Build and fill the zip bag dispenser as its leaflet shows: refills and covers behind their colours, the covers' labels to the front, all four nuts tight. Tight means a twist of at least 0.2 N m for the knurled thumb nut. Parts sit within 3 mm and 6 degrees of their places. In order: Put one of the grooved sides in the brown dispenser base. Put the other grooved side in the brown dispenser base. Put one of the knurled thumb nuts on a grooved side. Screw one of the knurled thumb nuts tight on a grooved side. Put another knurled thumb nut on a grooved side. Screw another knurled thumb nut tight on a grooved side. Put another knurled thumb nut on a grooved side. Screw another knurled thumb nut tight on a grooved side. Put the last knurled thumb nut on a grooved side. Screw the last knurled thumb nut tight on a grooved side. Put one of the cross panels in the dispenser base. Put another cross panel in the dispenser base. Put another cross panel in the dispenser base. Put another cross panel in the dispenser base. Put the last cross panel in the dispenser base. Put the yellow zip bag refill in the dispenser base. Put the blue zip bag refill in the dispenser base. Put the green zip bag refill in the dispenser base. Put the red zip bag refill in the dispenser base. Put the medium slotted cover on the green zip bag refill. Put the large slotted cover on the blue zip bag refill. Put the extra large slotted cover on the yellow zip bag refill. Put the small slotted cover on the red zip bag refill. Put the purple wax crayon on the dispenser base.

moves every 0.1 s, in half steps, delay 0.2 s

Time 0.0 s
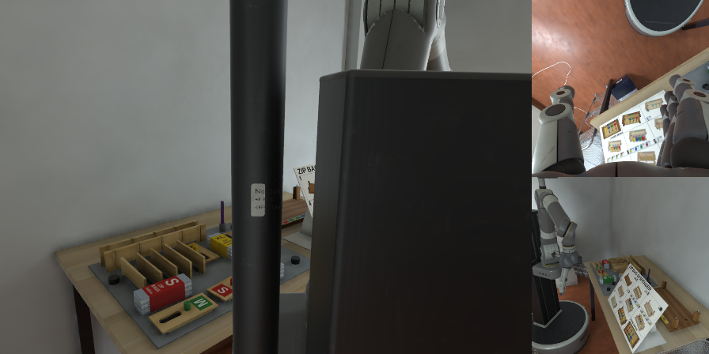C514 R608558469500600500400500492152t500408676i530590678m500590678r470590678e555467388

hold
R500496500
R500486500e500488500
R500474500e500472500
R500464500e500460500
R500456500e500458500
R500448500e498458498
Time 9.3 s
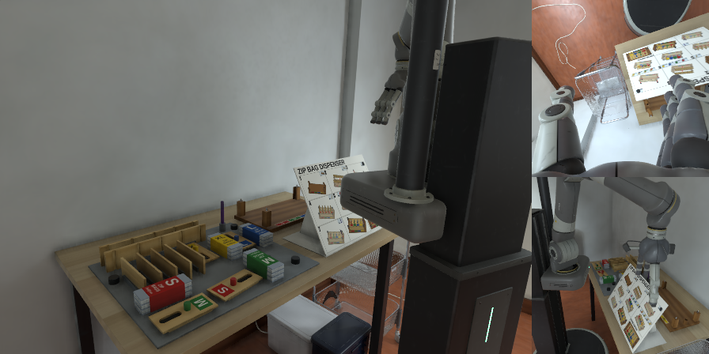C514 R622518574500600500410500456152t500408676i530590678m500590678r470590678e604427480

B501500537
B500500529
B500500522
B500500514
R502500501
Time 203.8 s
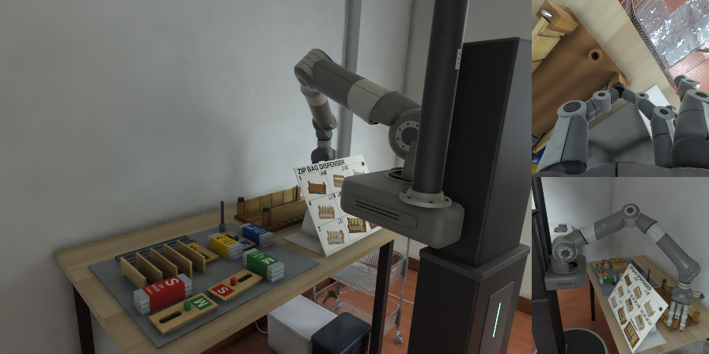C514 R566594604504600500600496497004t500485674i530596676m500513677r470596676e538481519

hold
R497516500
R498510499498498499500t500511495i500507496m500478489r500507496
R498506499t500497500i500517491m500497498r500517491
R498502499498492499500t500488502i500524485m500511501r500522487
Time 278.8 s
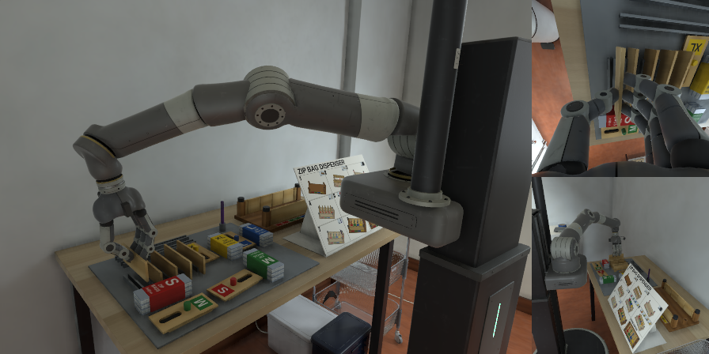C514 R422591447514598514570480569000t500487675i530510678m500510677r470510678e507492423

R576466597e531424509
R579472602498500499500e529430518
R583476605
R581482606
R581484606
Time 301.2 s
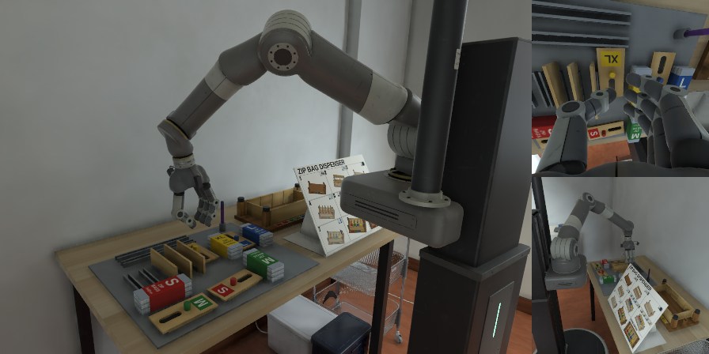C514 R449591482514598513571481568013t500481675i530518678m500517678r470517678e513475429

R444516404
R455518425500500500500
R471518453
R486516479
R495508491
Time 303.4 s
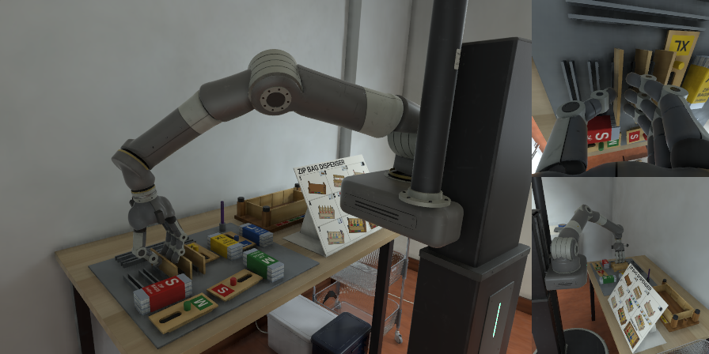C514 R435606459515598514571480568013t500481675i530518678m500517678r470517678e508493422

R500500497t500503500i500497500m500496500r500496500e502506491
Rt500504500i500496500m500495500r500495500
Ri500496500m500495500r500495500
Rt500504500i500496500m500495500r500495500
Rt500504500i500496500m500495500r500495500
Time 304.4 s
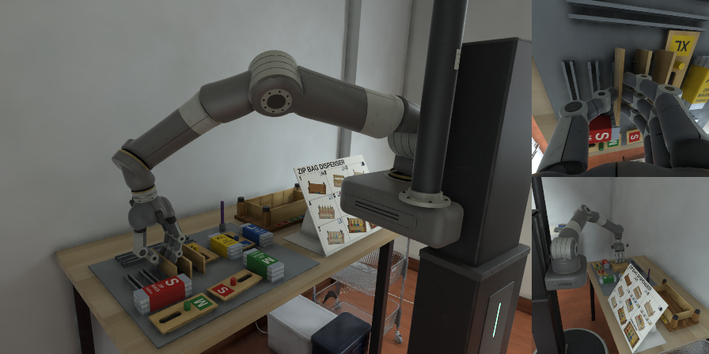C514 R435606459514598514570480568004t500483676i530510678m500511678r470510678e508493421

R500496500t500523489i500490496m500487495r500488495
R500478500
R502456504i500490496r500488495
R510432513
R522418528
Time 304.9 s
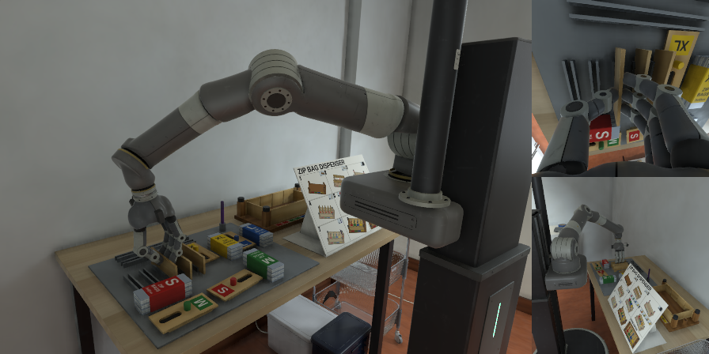C514 R435603459514598514570480568000t500486675i530510678m500510678r470509678e509490421

R543430558
R562452586
R571470600
R574478600500500500500
R575482599
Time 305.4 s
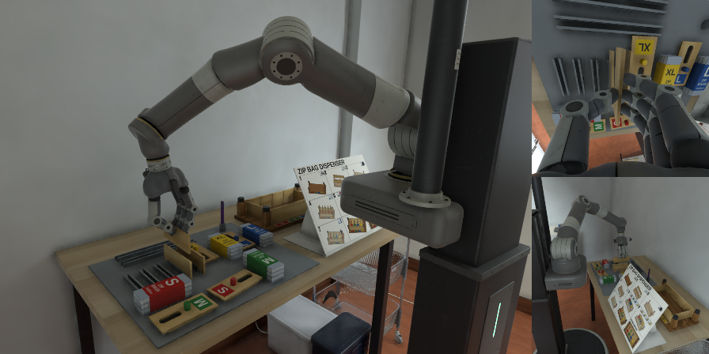C514 R445586473514598513571481568000t500486675i530510678m500510678r470509678e515473425

R575484601
R574488603
R572490602500500500500
R574490600e508476547
R575492601500500500500e506482551
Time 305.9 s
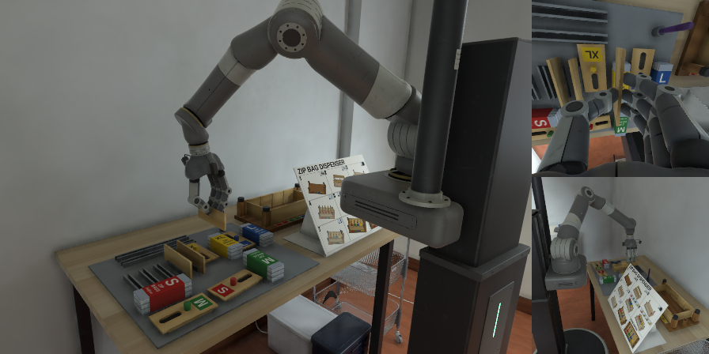C514 R466582501513598513570481568000t500486675i530510678m500510678r470509678e520462438

R575494601
R577496603500502500500
R574496603
R572496602500500500500
R575498601
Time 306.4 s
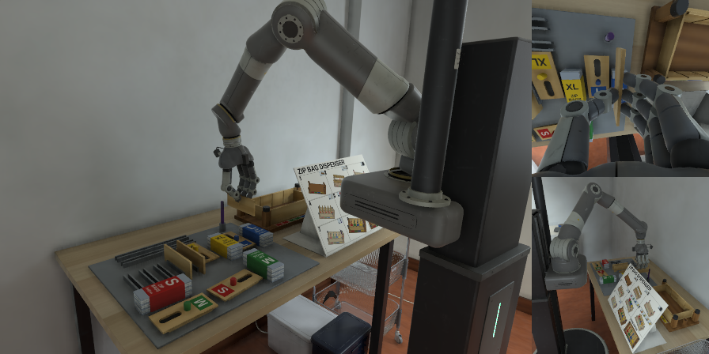C514 R486581530513598512571482568000t500486675i530510678m500510678r470509678e522457454

R575498601500500500500
R575500601
R575500601499500502500
R575502601
R575504601
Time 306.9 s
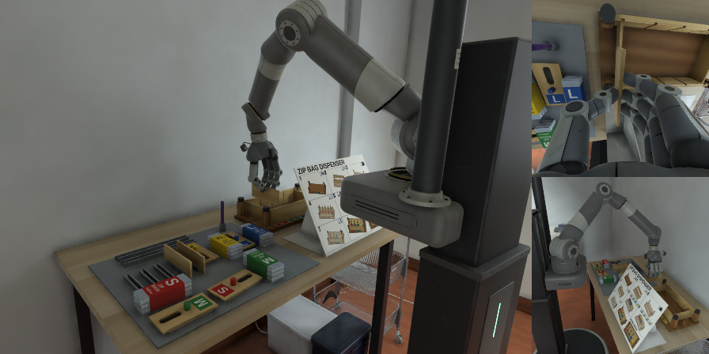C514 R507581558513599511571483568000t500486675i530510678m500510678r470509678e526457475

R574506600
R572508599
R570512595502500501500
R562514586
R544514561e514526547
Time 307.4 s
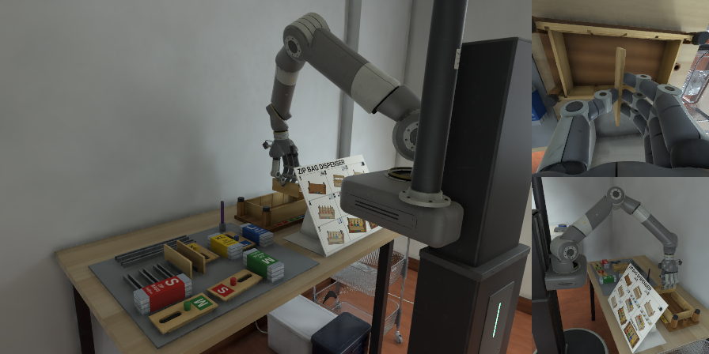C514 R527583585512599510571484569000t500486675i530510678m500510678r470509678e532463497

R525514536e506520528
R513510516502500501500t500521490i500489495m500487494r500489496e503510512
R505504507
R503500503
hold
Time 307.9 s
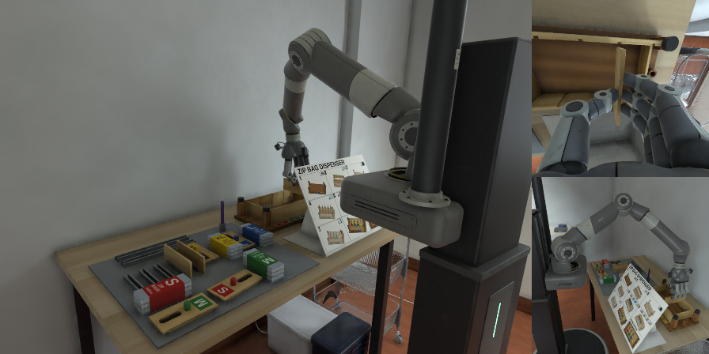C514 R536586597511599510571484569000t500486675i530510677m500509678r470509678e534468505

hold
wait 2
R498500499
hold
R497500500
hold
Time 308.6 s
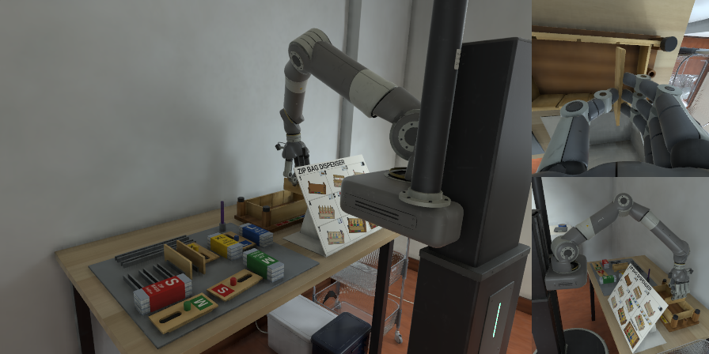C514 R536586598511599511571484568000t500486675i530510677m500509678r470509678e534468505

hold
hold
R495502506501500498500
R490504512501498496500
R491504508
R497502503
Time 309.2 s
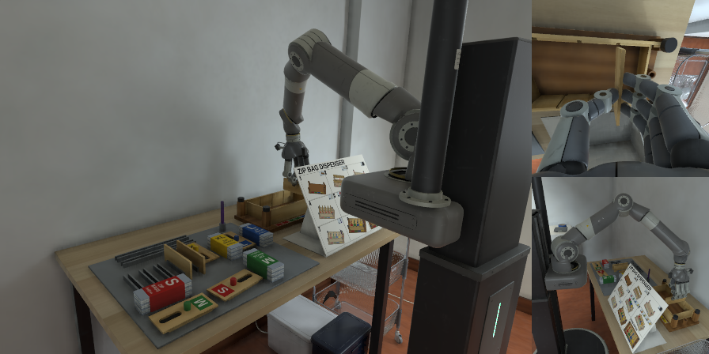C514 R535587599512599511571483568000t500486675i530510677m500509678r470509678e533470505

R503502500
R502504501
R500508500
R498510499
R500510500
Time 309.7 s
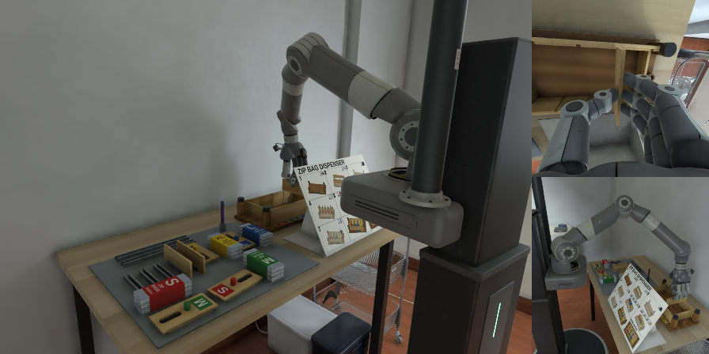C514 R534588600513598511570483569000t500486675i530510677m500509678r470509678e532471506

R502510501
R500510500
R497508500
R496506502
hold
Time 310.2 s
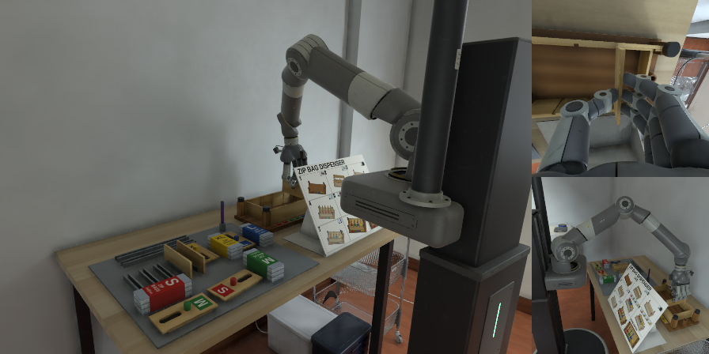C514 R534590599513598511570483569000t500486675i530510677m500509678r470510679e532472507

hold
R496494502
R496484502i500491496m500486494r500488495
R497480503
R500480500
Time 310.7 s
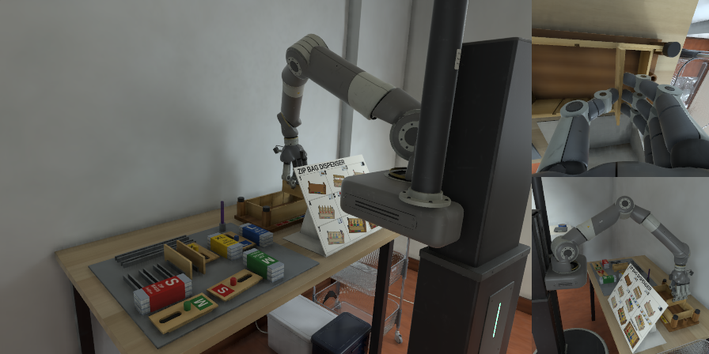C514 R534589599513598511570483569000t500486675i530510677m500509678r470509679e532471506

R508488493
R512496489
R509500492
hold
hold
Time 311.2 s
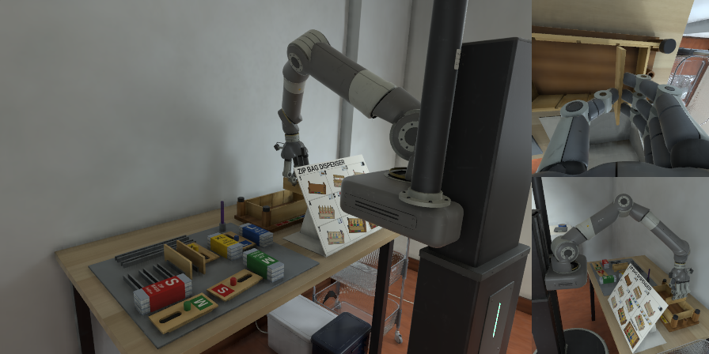C514 R536586598513598512570483569000t500486675i530510677m500509678r470509678e533468505

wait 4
R496500505
R491502508499500502500
R494504508
R499504504
R500502500
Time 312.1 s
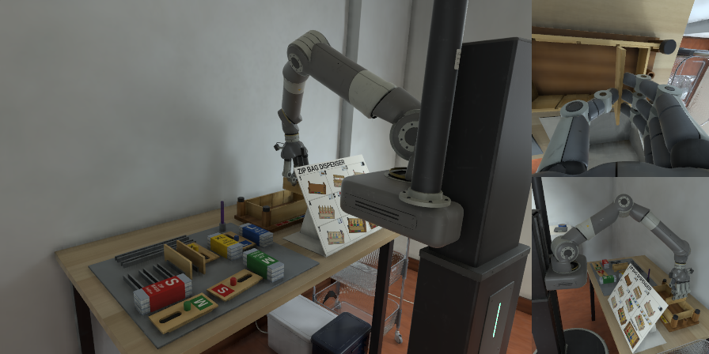C514 R534587599513599511570483569000t500486675i530510677m500509678r470509678e533470506

R498502499
R500506500
R500510500
R500512500
R500512500
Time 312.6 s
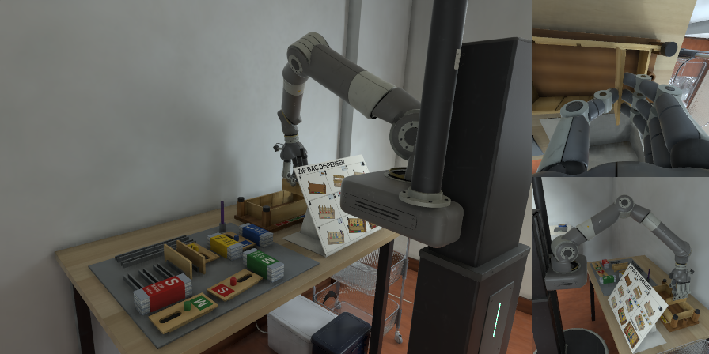C514 R534588599513599511570483569000t500486675i530510677m500509678r470509678e533471506

R500508500
R500504500
hold
hold
R500500500
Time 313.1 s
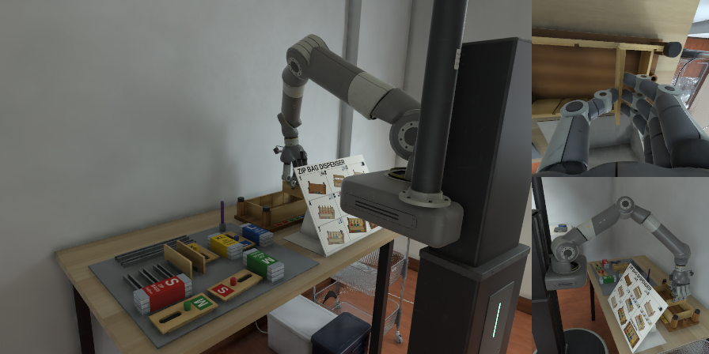C514 R534590599513599511570483569000t500486675i530510677m500509678r470509678e533472507

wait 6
R500514500
R500530500
R502544501
R503550500
R501542498
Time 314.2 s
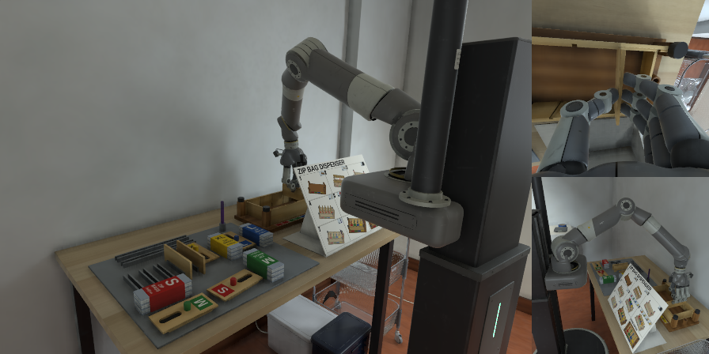C514 R534596599513599511570483569000t500486675i530510677m500509678r470509678e532475509

R500530500
R502514501
hold
hold
R500500500t500516493i500493497m500489495r500491496
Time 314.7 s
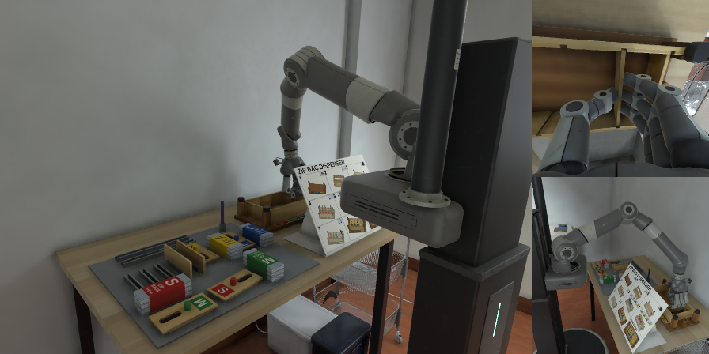C514 R535603599513599511570484569000t500486675i530510677m500509678r470509678e531479511

Rt500505498i500498499m500496499r500497499
Rt500499500i500501500m500501500r500501500
Rt500498500i500502500m500502500r500502500
Rt500497500i500503500m500503500r500503500
Rt500496500i500504500m500504500r500504500
Rt500496500m500505500r500507500
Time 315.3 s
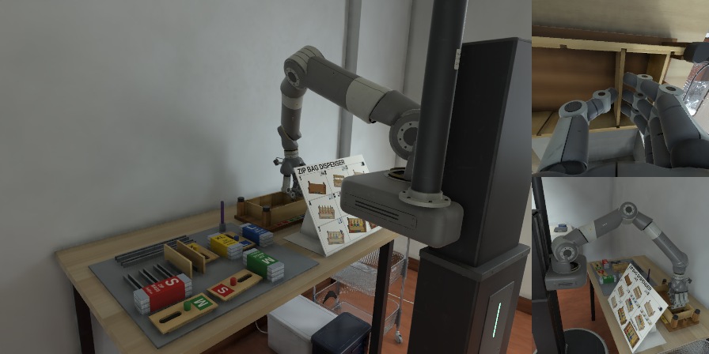C514 R535603599513599511570484569005t500483676i530512677m500512678r470512679e531478511

Rt500498500i500503501r500505500
R498500499m500503500
Ri500502500
R500496500r500500499
R500476500i500501500
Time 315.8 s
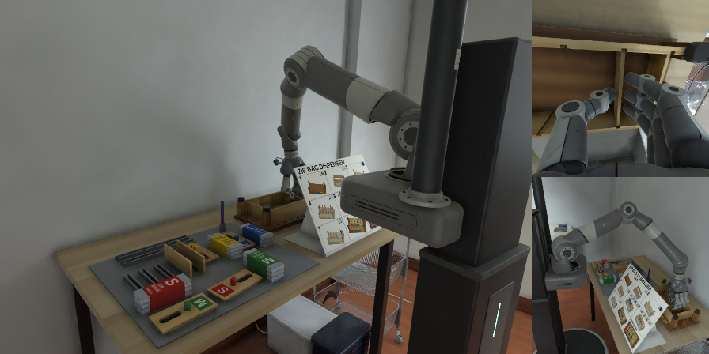C514 R534603599513599511570483569014t500480676i530517678m500517678r470517679e531478511

R495456493
R473452460
R449460426
R431472401
R427482393
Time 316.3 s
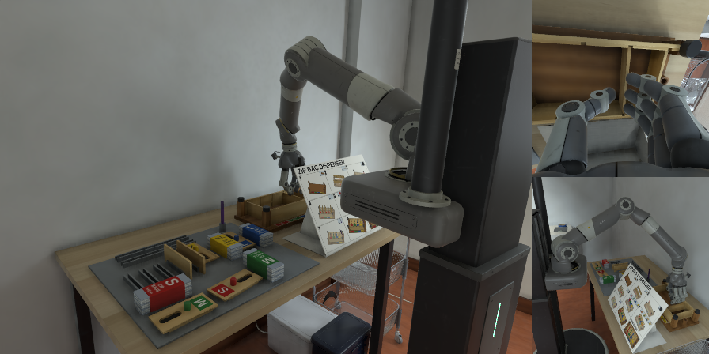C514 R529594591512599511570484569014t500480676i530518678m500517678r470517678e530470502

R426490391
R423494392
R422496389501500498500
R422496389e474492408
R424498390e476498412
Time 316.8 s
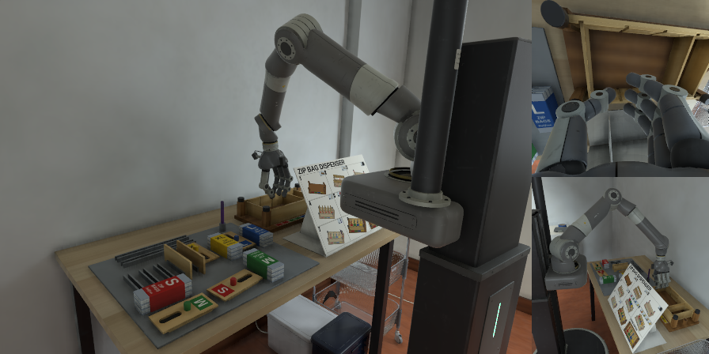C514 R508590561512598512570483569014t500480676i530518678m500517678r470517678e522462478

R423498392
R422500389
R424500390500500497500
R426502392
R424504390
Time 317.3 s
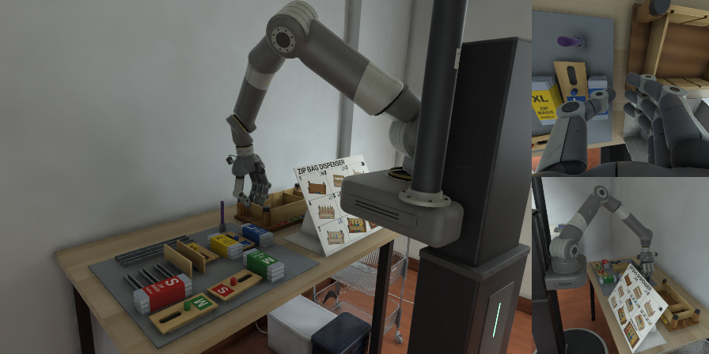C514 R487590531513598513570481569014t500480676i530518678m500517678r470517678e518462454

R422504389500500500500
R423504392
R423504392500500500500
R424506390500500500500
R426510391
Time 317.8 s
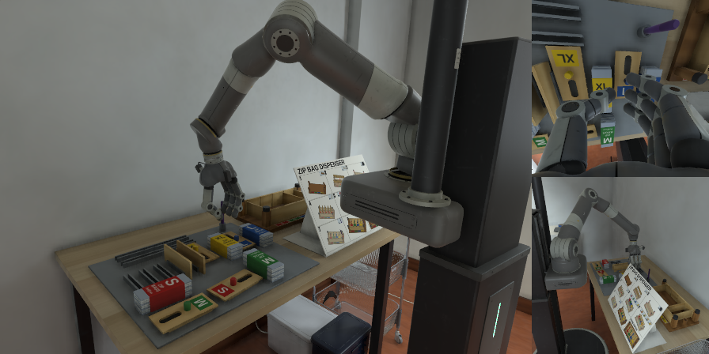C514 R466591500514598514570481568014t500480676i530518678m500517678r470517678e516468435

R424512393500500500500
R429514397
R437516406
R453518434
R472520462
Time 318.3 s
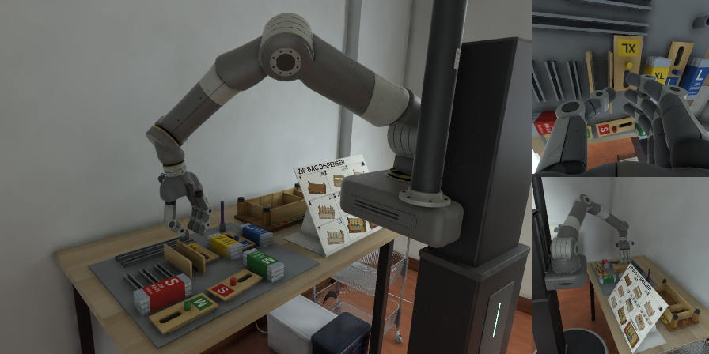C514 R446594472515598514570480568014t500480676i530518678m500517678r470517678e513478423

R487514484
R495504493
hold
R500500500
R500500500500500500500
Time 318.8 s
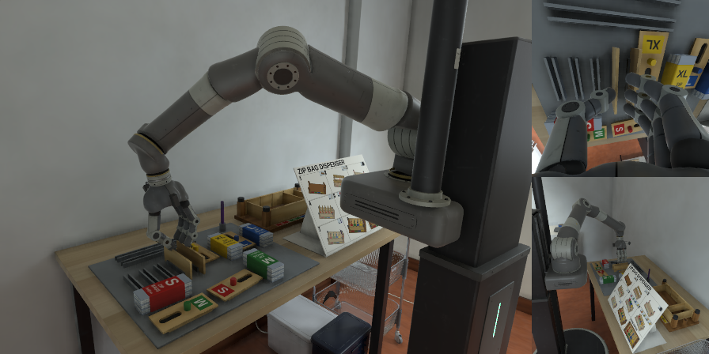C514 R442597466514598514570480568014t500480676i530518678m500517678r470517678e512482421

hold
R500500503
hold
R502500501
hold
hold
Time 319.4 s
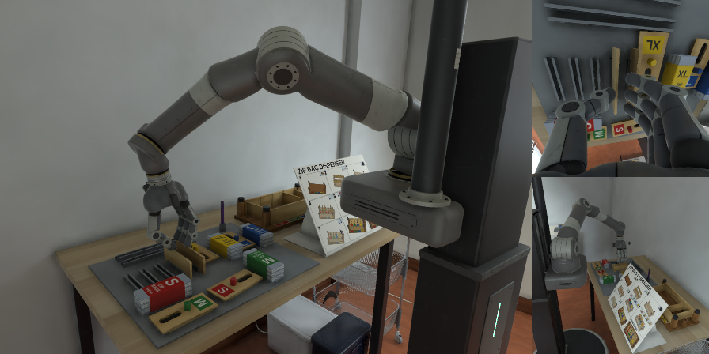C514 R442597466514598514570480568014t500480676i530518678m500517678r470517678e512483422

hold
R500518500e496516492
R501538498e492526494
R501546498
R500536500
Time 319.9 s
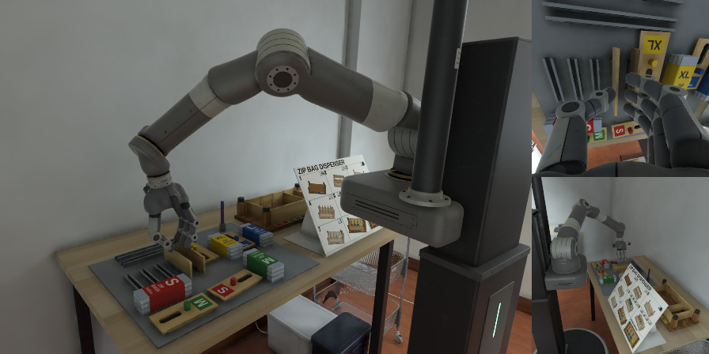C514 R442601466515598514570480568014t500480676i530518678m500517678r470517678e511486421

R502520501
R501506498
R501500498
R500500497
Rt500504500i500496500m500495500r500497500
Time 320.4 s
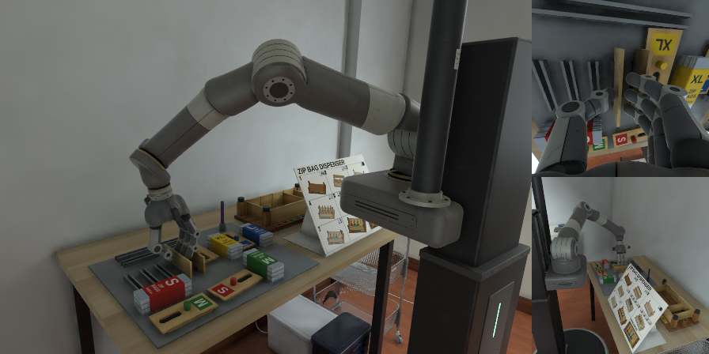C514 R442607466515598514570480568014t500480676i530518678m500517678r470517678e510488421

Rt500505500i500495500r500496500
Rt500505500i500495500m500494500r500496500
Rt500505500i500495500m500494500r500496500
Rt500505500i500495500m500494500r500496500
Rt500500499i500494500m500499499r500496500
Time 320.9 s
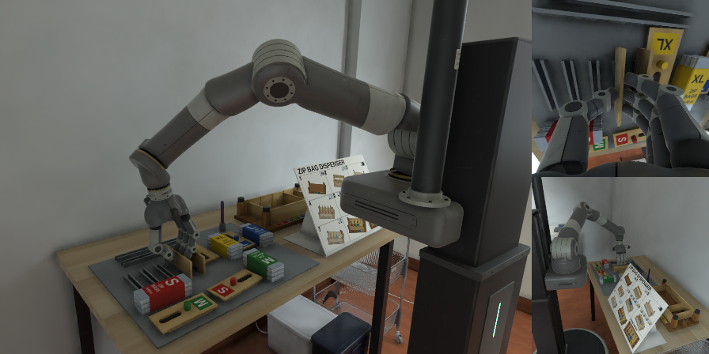C514 R442607465514598514570480568004t500485676i530512678m500512679r470513678e510488421

Rt500504498i500498499m500496498r500499499
Rt500513494i500494497m500492497r500495498
R500500503t500522490i500491495m500489495r500492496
Rt500524489i500489495m500487495r500490496
R502496501
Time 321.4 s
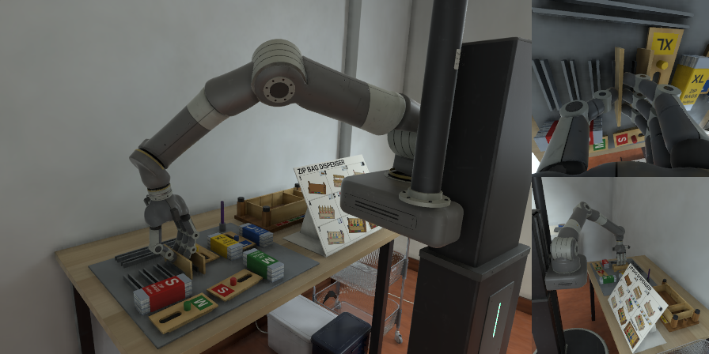C514 R442607466514598514570480568001t500486676i530510678m500510678r470511678e510488421

R502476501t500522489r500490496
R502452501
R507424508
R515408523
R534414553
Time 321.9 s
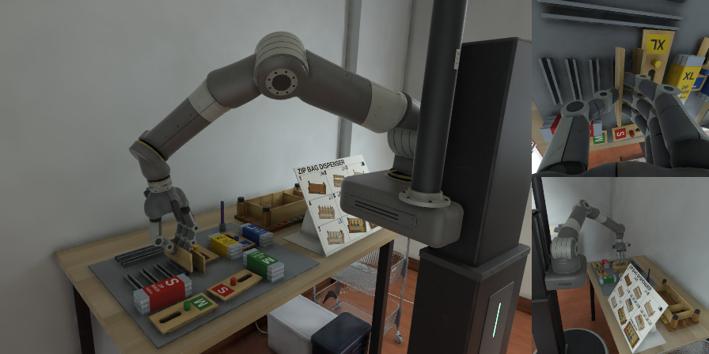C514 R443597466514598514570480568000t500487675i530510678m500510678r470511677e512482421

R552432583
R562450598500502500500
R565464604
R568474603498500499500
R569478606e511470547
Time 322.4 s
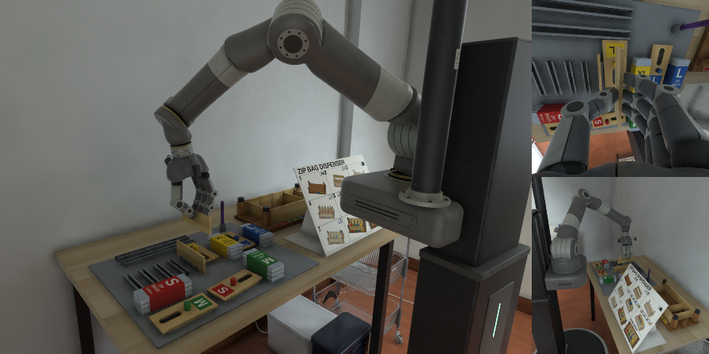C514 R456580488513598514571481568000t500487675i530510678m500510678r470511677e519465429

R567484608500500500500e509476546
R569488606
R569490609
R569494609500502500500
R570498608
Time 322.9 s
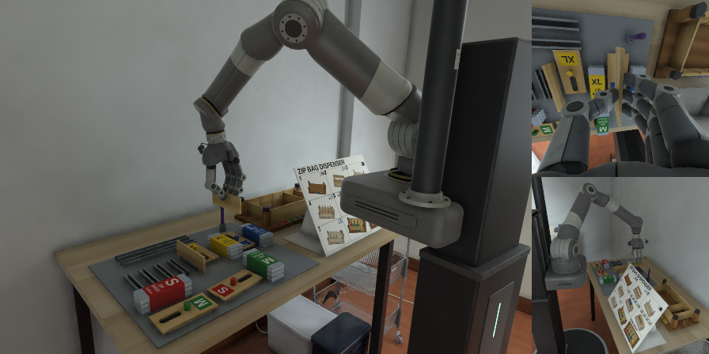C514 R475576518513598513571482568000t500487675i530510678m500510678r470511677e522458444

R570500610
R570504608500500500500
R569506609
R569512606499500502500
R567518605
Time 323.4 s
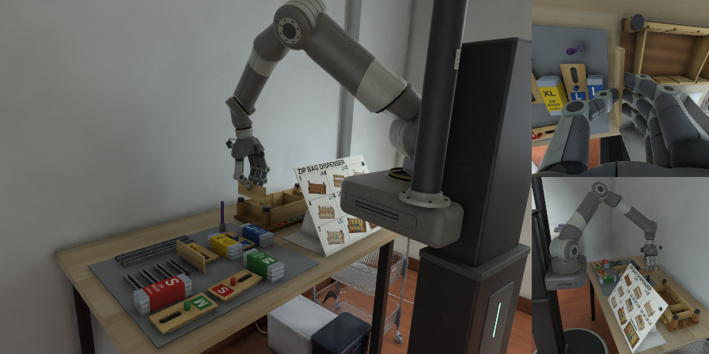C514 R494576548513598512571482568000t500487675i530510678m500510678r470511677e523457464

R564526600
R556532586
R539532557
R517528529
R505518509
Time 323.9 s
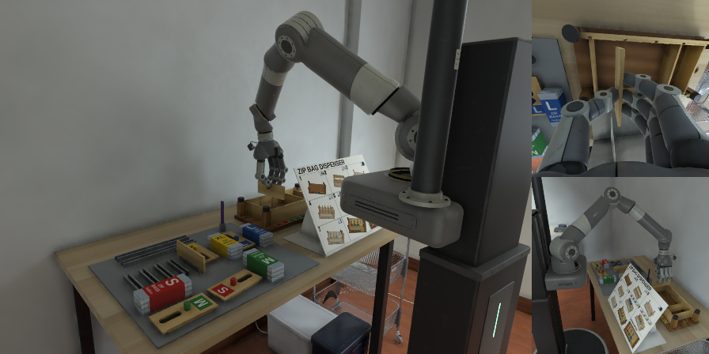C514 R510584572513599511571483568000t500487675i530510678m500510678r470511677e524463484

R502508504
R502502501502500501500
hold
hold
hold
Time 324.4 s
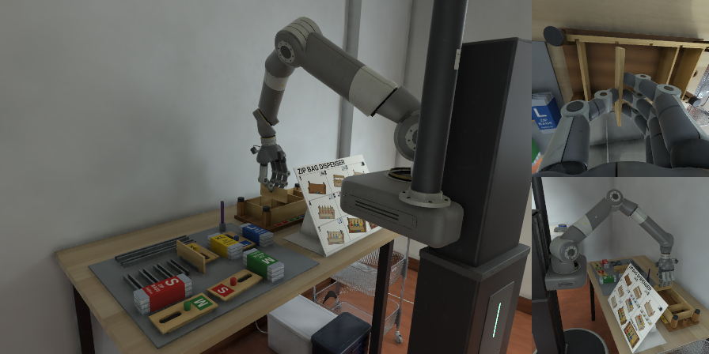C514 R511586574512599512571483568000t500487675i530510678m500510678r470511677e524465486

hold
R493502505500502500500
R488506508
R492508507501502498500
R497508503
R500506500
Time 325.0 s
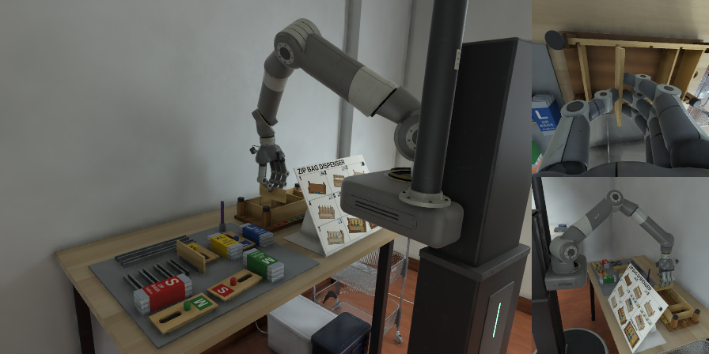C514 R509587575513599512572483567000t500487675i530510678m500510678r470511677e523467486

R500508500
R500512500
R500514500
R500510500
hold
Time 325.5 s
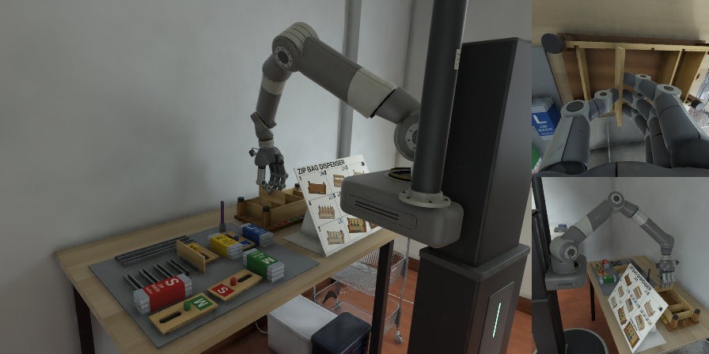C514 R509590575513598512572482567000t500487675i530510678m500510678r470511677e522468487

R501502498
hold
R500500500
hold
hold
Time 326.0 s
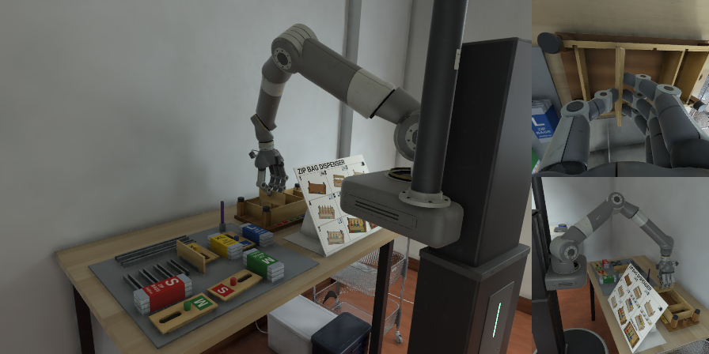C514 R509591575513598512572482567000t500487675i530510678m500510678r470511677e522469487

hold
R500514500e493510499
R500528500e489518504
R500542500e490524510
R500550500e490526512
R500544500e491522511
R500530500e494516508
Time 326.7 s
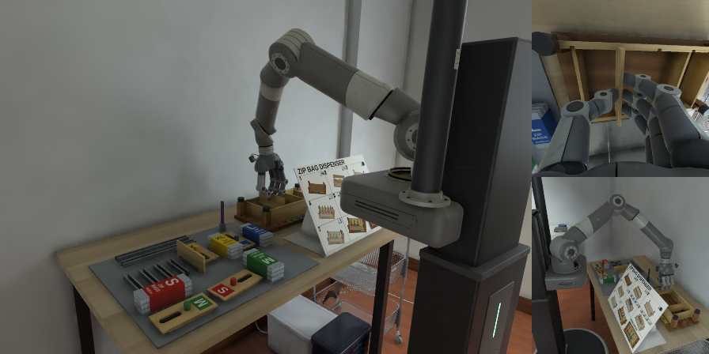C514 R509598575513598512572482567000t500487675i530510678m500510678r470511677e519474489

R498514499
hold
hold
Rt500516493i500491496m500490496r500492497
Rt500505498i500497499m500497499r500497499
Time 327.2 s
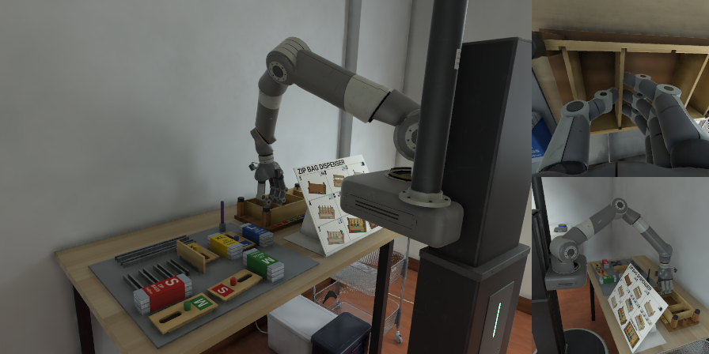C514 R509604575513598512572482567001t500486676i530511678m500511679r470512678e518476490

Rt500499500i500501500m500501500r500501500
Rt500498500i500502500m500502500r500502500
Rt500497500i500503500m500503500r500503500
Rt500496500i500504500m500504500r500504500
Rt500496500i500505500m500506500r500504500
Rm500504499r500502500
R503500503m500502499r500501500
hold
